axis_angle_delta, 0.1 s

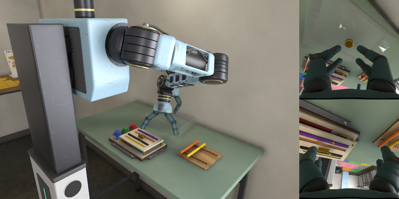R 324 -81 85, -37 -15 -92, 40 -92 -1, 112, tips 19 -79 123, 19 78 123, -19 78 124, -19 -78 124. L 517 12 102, -8 -5 -100, 55 -83 0, 36, tips 19 26 131, 19 -26 131, -19 -25 131, -19 25 131. Base. Camera -318 -652 557, 67 66 -35, 70 -71 0

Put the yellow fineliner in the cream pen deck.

right position: 1.4 -3.2 -0.1; rotation: -0.04 -0.01 1.00 11.5; thumb: 0.0 0.0 0.0; index: 0.0 0.0 -0.1; middle: 0.0 0.0 0.0; ring: 0.0 0.0 -0.1
left position: 0.0 0.0 0.0; gripper: 3.6; thumb: 0.0 0.0 0.0; index: 0.0 0.0 0.0; middle: 0.0 0.0 0.0; ring: 0.0 0.0 0.0
base: 0.0 0.0 0.0
